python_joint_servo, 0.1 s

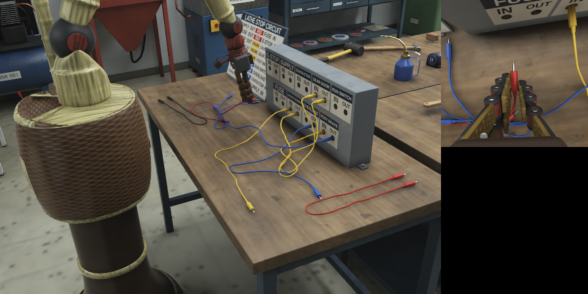R joints -7 24 32 97 -6 16 19, 614 62 97, 20 -1 -98, -12 -99 -2, 11. Torso joints 353. Base. Camera -33 -1325 716, 31 82 -47, 92 -38 -7
arm.servo_j([-0.117, 0.427, 0.551, 1.685, -0.102, 0.279, 0.332])
arm.gripper.move(0.011)
torso.move(0.353)
base.move(0.000, 0.000, 0.000)

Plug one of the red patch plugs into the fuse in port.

arm.servo_j([-0.101, 0.521, 0.511, 1.579, -0.069, 0.326, 0.186])
arm.gripper.move(0.000)
